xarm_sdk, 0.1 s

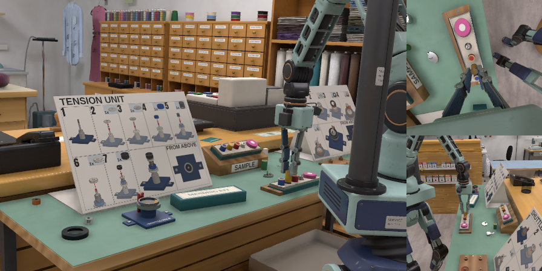R 410 168 68, 0 0 -100, -74 -67 0, 18. Base. Camera -927 457 410, 98 -2 -19, -1 -100 5
arm.set_servo_cartesian([409.7, 167.9, 68.2, -179.9, 0.0, -47.9])
arm.set_gripper_position(113)
base.move(0.0, 0.0, 0.0)

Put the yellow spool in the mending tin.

arm.set_servo_cartesian([410.0, 168.8, 62.2, -179.9, -0.1, -47.9])
arm.set_gripper_position(58)
